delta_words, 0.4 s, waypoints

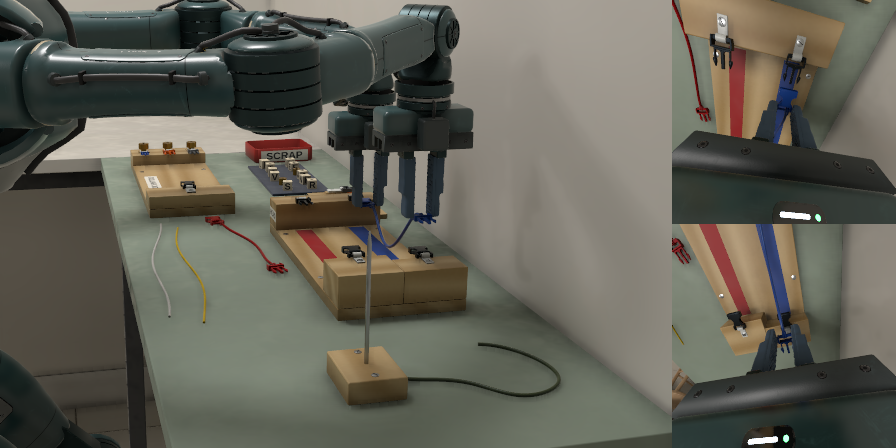R 107 305 1174, 1 100 0, 96 -1 27, 21. L 51 347 1384, -1 100 0, 97 0 26, 20. Base. Camera 1222, 0 27 96, 100 -2 0

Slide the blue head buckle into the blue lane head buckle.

R right 0 close 20 L left 2 down 4 away 8 tipaway 0 close 20 B500500500
